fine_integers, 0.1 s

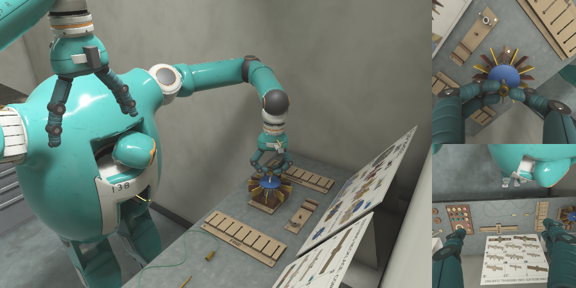R 270 -140 436, 0 1 -100, 0 100 1, 126, tips 0 -75 146, 12 74 147, -12 74 147. L 383 329 113, -1 2 -100, -75 -66 -1, 12, tips 0 15 129, 12 -14 131, -12 -13 131. Base. Camera 742 -399 660, -54 69 -48, 79 61 -2
27032,-13977,43587,24,31397,100,12610,0,-7488,14559,1151,7363,14674,-1151,7363,14674,38328,32940,11319,-28511,12869,231,1162,0,1527,12896,1151,-1373,13054,-1151,-1317,13064,0,0,0

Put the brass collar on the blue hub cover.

27033,-13981,43580,23,31399,101,12610,0,-7487,14560,1151,7360,14675,-1152,7360,14675,38387,33011,11124,-27746,12510,-129,0,0,1299,12777,1152,-1117,12891,-1152,-1053,12947,-8,20,1
